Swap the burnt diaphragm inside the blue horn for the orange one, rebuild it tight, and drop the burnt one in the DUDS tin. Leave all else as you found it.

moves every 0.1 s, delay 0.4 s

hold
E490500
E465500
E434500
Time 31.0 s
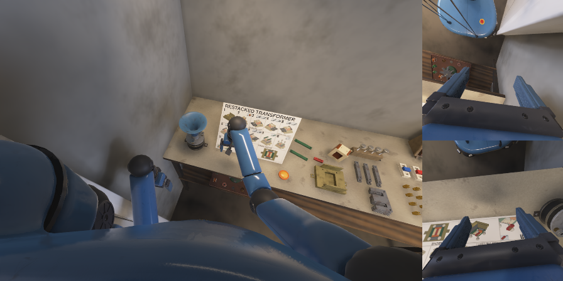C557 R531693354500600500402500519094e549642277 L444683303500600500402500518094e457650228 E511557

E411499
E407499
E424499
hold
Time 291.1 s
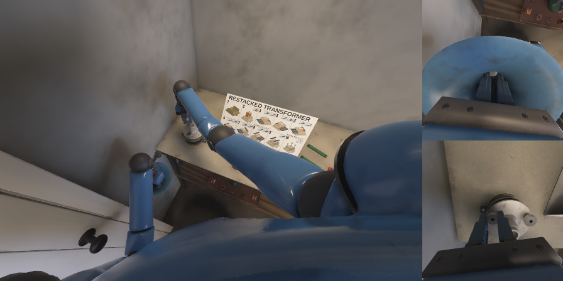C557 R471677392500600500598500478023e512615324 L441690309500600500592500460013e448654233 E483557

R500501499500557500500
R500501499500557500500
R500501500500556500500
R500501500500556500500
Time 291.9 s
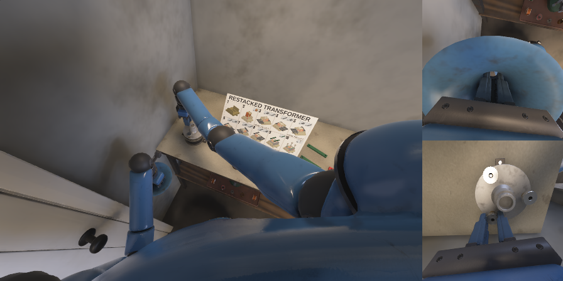C557 R471677392500600500466500406022e512615324 L441690309500600500592500460013e448654233 E483557

R500501500500556501500
R500501500500556500500
R500501500500556500500
R500501500500557501500
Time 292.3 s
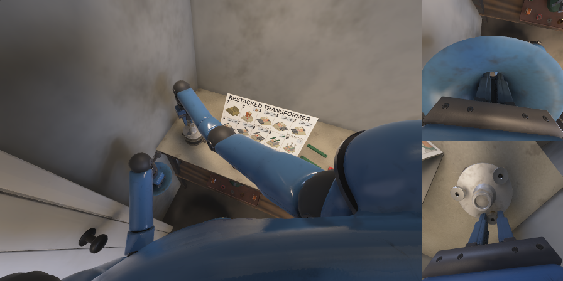C557 R471677392500600500407500464022e512615324 L441690309500600500592500460013e448654233 E483557

R500501500500557500500
R500501500500556500500
R500501500500556501500
R501500500500557500500
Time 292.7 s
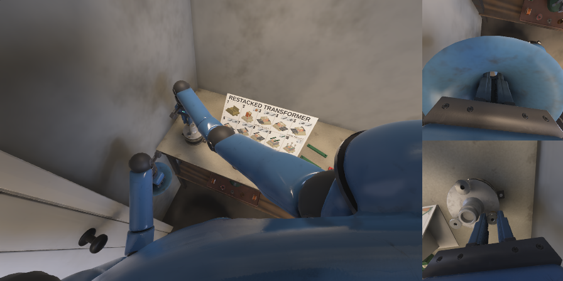C557 R471677392500600500411500546022e512615324 L441690309500600500592500460013e448654233 E483557

R501500500500557500500
R501500500500556500510
R501500500500556500507
R501500500500553500500
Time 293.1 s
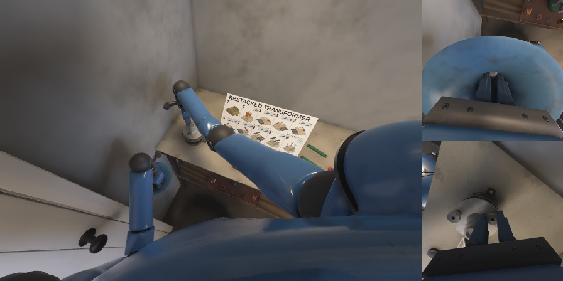C557 R471677392500600500477500597022e512614324 L441690309500600500592500460013e448654233 E483557

R501499500500533500500
R501499500500507500500
R499499500500477500500
R499500500500453500500
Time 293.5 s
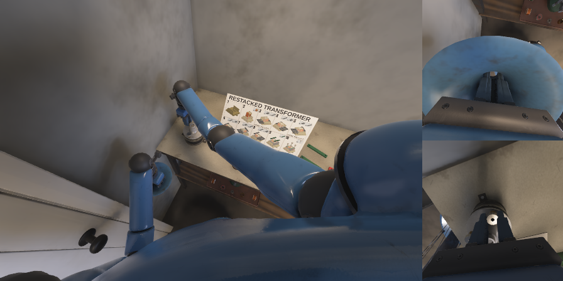C557 R471677392500600500557500582022e512614324 L441690309500600500592500460013e448654233 E483557

R499499500500443500500
R500499500500441500500
R500500500500441500500
R500500500500441500500
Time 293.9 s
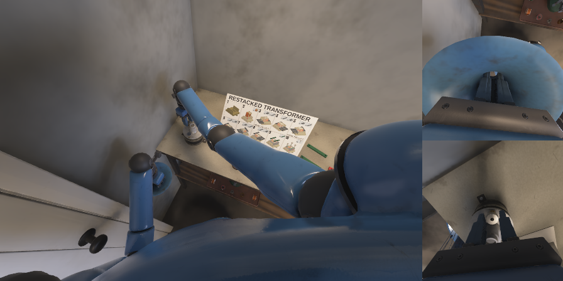C557 R471677392500600500552500585029e512614324 L441689309500600500592500460013e448654233 E483557

R500499500500441500500
R500499500500441500500
R500500499500440500500
R500500499500441500500
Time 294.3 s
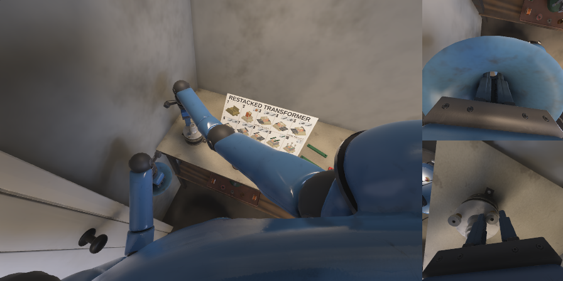C557 R471677392500600500467500594029e512614324 L441690309500600500592500460013e448654233 E483557

R500500500500441500500
R500500500500441500500
R500499500500441500500
R500499500500441500500
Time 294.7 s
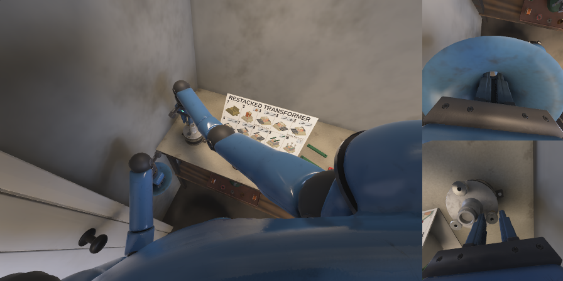C557 R471677392500600500406500533029e512614324 L441690309500600500592500460013e448654233 E483557

R500499500500441500500
R501500500500441500500
R501500499500441500500
R500500499500441500500
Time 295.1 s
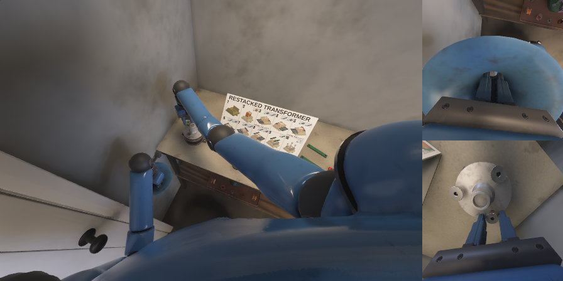C557 R471677392500600500415500447029e512614324 L441690309500600500592500460013e448654233 E483557

R500500500500441500500
R500499500500440500500
R500499500501441500500
R500499500501441500500
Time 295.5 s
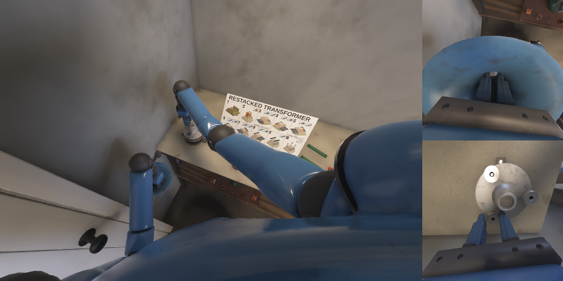C557 R471677392500600500499500400029e512614324 L441690309500600500592500460013e448654233 E483557

R500500499500441500500
R500500500500441500500
R500500500500441500500
R500499500500445500471
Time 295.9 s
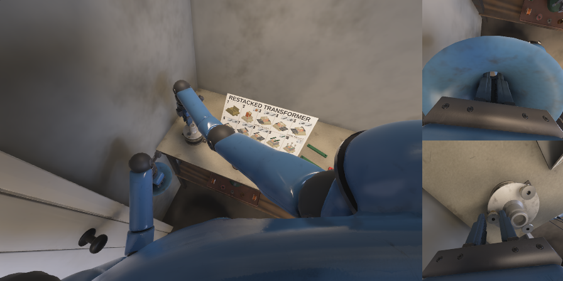C557 R471677392500600500570500428029e512614324 L441690309500600500592500460013e448654233 E483557

R500499499500464500500
R501500498500485500500
R501500499500496500500
R500500499500499500500
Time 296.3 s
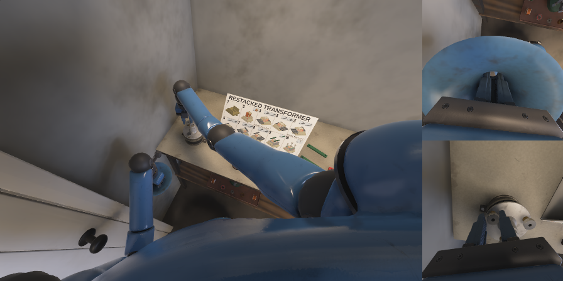C557 R471677392500600500600500509029e512614324 L441690309500600500592500460013e448654233 E483557

hold
hold
hold
hold
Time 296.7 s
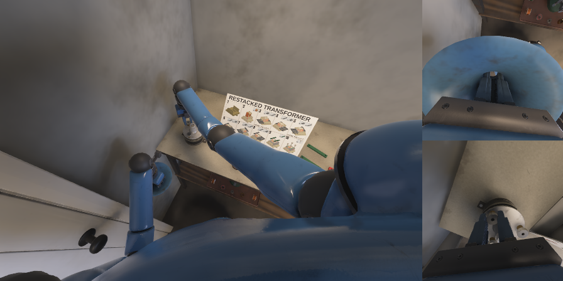C557 R471677392500600500595500532023e512614324 L441690309500600500592500460013e448654233 E483557

R500500499500525500500
R501500499500550500500
R500500499500559500500
R500500499500560500500
R500500499500559500500
R500500499499559500500
R500500499499560500500
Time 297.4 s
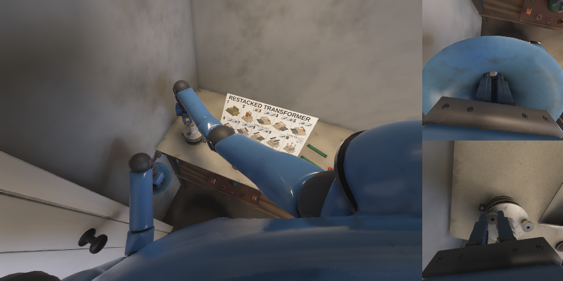C557 R471677392500600500600500496023e512615324 L441690309500600500592500460013e448654233 E483557

R500500499500560500500
R499500499500559500500
R499500500500559500500
R500500500500559500500
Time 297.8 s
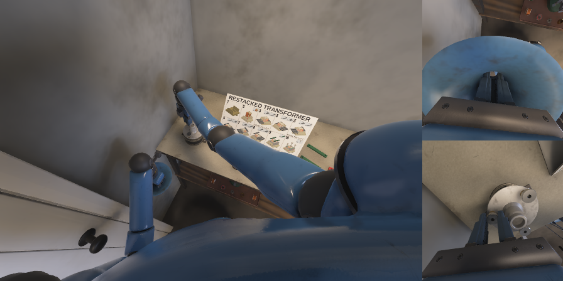C557 R471677392500600500559500419023e512614324 L441690309500600500592500460013e448654233 E483557

R500500500500560500500
R500500500500560500500
R500500500500560500500
R500500500500559500500
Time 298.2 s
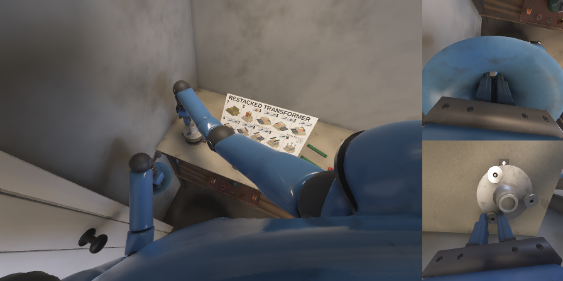C557 R471677392500600500474500404022e512614324 L441690309500600500592500460013e448654233 E483557

R500500500500559501500
R500500500500560501500
R500500500500560500500
R500500500500559500500
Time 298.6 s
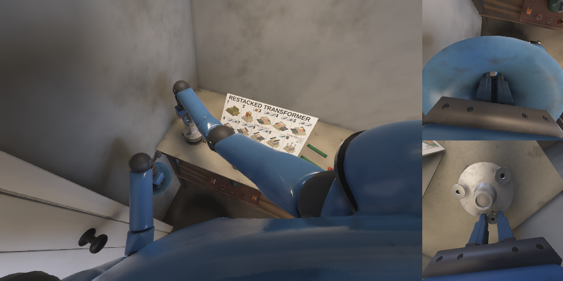C557 R471677392500600500408500461022e512614324 L441690309500600500592500460013e448654233 E483557

R500500500500559500500
R500500500500560500500
R500500500500560500500
R500500500500559500500
